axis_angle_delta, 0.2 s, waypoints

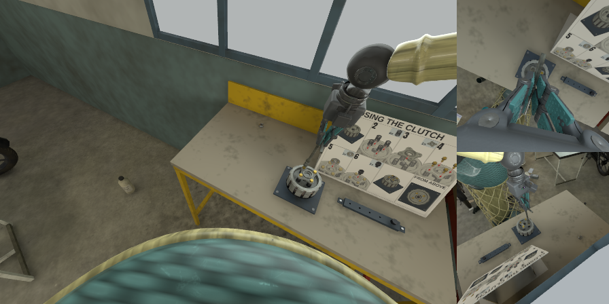R 584 -214 295, 8 3 -100, -21 -98 -5, 8. Base. Camera 128 12 727, 63 10 -77, 15 -99 0

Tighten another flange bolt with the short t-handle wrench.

position: -2.1 -1.0 -0.1; rotation: 0.31 -0.73 0.61 8.6; gripper: 0.0
base: 0.0 0.0 0.0
